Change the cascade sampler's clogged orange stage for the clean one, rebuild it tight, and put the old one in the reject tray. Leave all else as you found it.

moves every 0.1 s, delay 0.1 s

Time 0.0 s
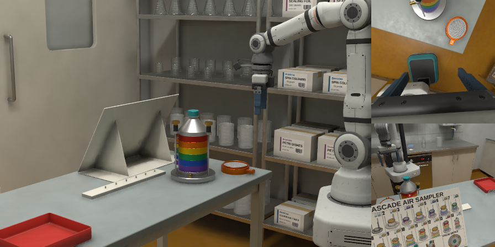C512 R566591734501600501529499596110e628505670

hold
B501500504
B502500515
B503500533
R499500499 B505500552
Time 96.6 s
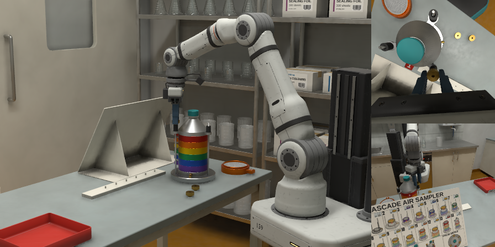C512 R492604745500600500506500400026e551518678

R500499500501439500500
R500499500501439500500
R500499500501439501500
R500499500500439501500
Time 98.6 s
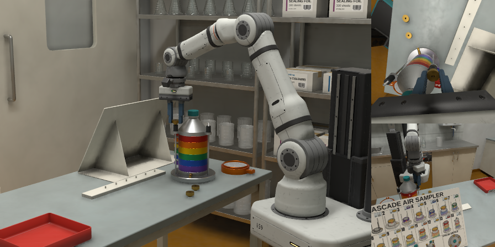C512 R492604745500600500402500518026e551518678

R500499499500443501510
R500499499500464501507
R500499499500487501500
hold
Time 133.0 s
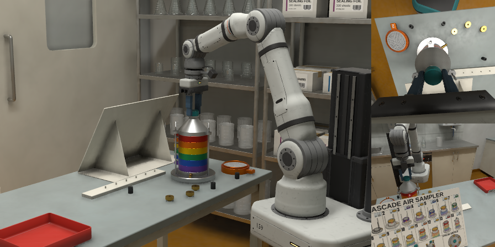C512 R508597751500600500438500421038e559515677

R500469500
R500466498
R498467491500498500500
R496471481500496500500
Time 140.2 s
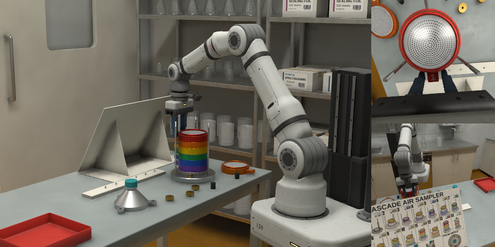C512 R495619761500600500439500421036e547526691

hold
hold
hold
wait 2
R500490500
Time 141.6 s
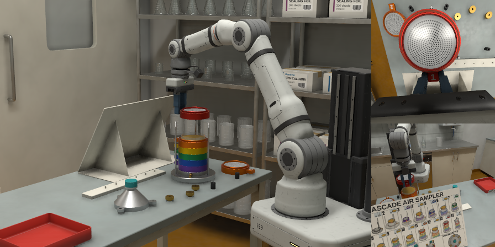C512 R497597762500600501446501416024e551522687

R536498522500447500500
R535506522500444500500
R533510521500443499500
R529514520501442499500
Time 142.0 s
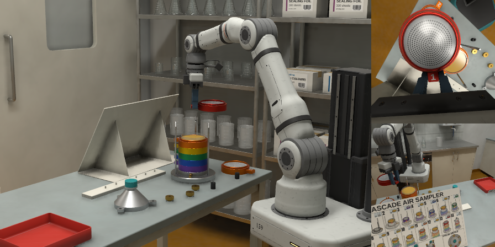C512 R511595771499600500517500401024e557522691

R525518519501442500500
R520523517500443500500
R517526516501443499500
R513530515501442499500
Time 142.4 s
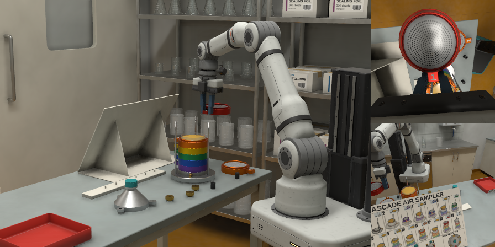C512 R522603779499600499585500447024e560525696

R509533514501442500500
R505538514501443500500
R502541513501443500500
R500544512501443500500
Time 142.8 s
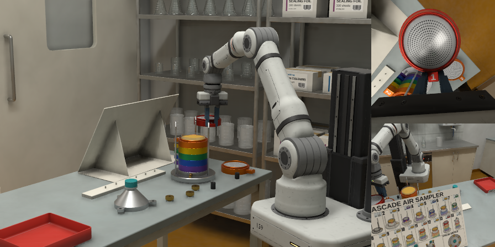C512 R526617785500600499596500529024e559530703

R498546511501443500500
R498548510501445500500
R497549509501451501500
R498544506501469501500
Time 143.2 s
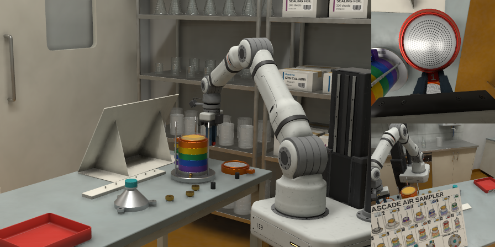C512 R526637790501600499542500591024e557539712

R500536503501487501500
R500524500
R500514500
R500506500
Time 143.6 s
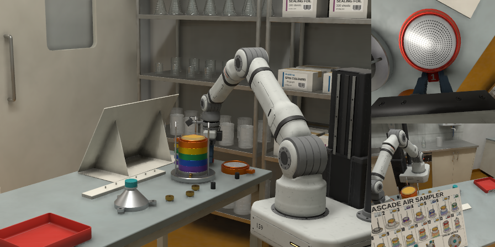C512 R526653792500600500515500599024e555546717

hold
hold
R500501499500500500513
hold
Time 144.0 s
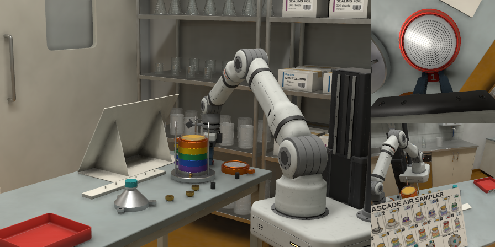C512 R526655792500600500515500599024e555547718

hold
hold
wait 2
R500494500
R500483500
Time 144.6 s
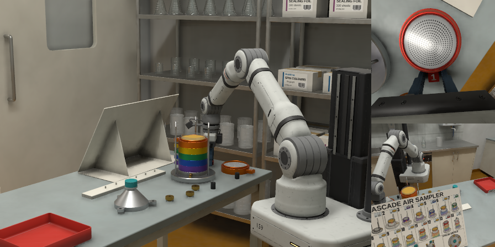C512 R526655792500600500515500599037e555547718

R497471500500505500500
R491461500500515500500
R483461499499529500504
R475467498499543500500
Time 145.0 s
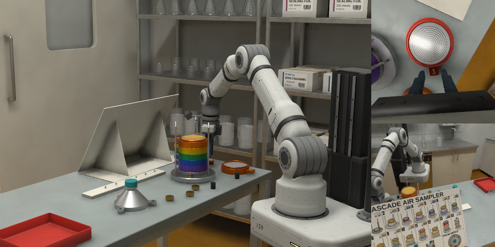C512 R524644792500600500525500597037e555543714

R472475497499552500500
R471478495499556500500
R474478493499557500500
R476477491500556500500
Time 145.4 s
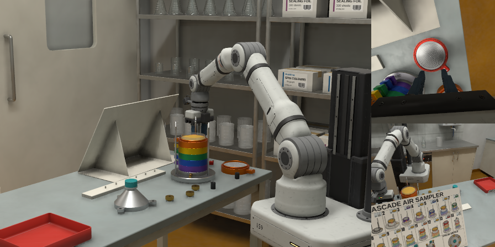C512 R513632790500600500582500557037e551541711

R478476489500556500500
R480476487499556500500
R483477485499556500500
R485477483499556500500
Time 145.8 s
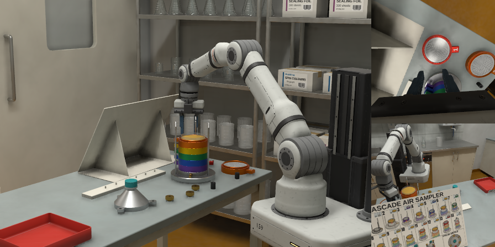C512 R503622786500600500598500478041e547539707

R487476481500556500500
R489476479500556500500
R491475477499557500500
R493475475499557500500
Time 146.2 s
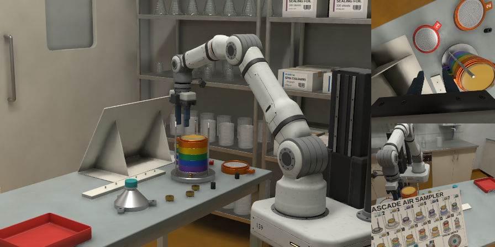C512 R498612778500600501551500414041e546534701

R496476474499556500500
R498475472500556500500
R499481474500549500500
R499492481499536500500
